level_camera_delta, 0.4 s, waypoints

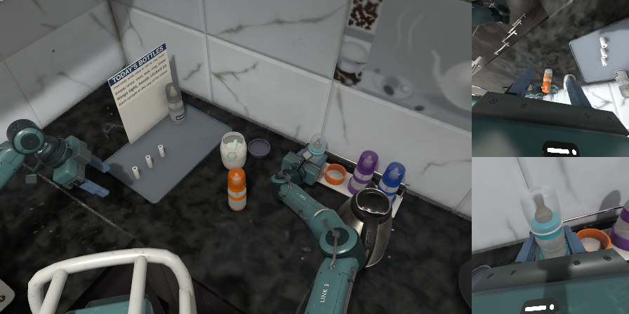R 233 928 783, 59 25 77, 79 0 -61, 52. L -343 746 557, 50 86 10, -18 0 98, 66. Base. Camera 998, -2 77 64, 100 2 0

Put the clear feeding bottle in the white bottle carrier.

R500506500500500500513 L500500500 B500500500
